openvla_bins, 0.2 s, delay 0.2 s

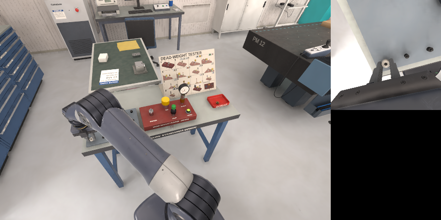R -415 159 834, -1 68 73, 97 -18 18, 21. Camera 1551, 0 -68 -73

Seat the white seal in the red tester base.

128 121 121 128 128 128 0
